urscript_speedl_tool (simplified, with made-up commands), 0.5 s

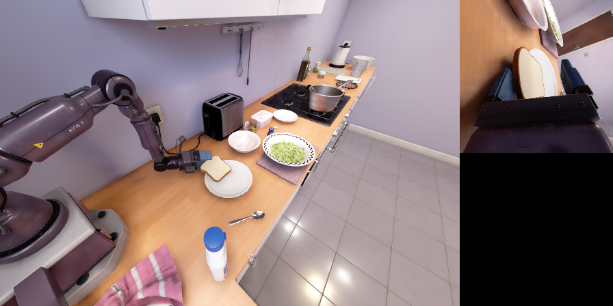R -100 475 466, 92 22 32, 31 -91 -29, 80. Camera 1432, 0 68 73, 100 0 0

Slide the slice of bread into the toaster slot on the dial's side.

speedl(in_tool([0.003, 0.017, -0.001, 0.00, 0.00, 0.00]), a=5)
rq_move(37)
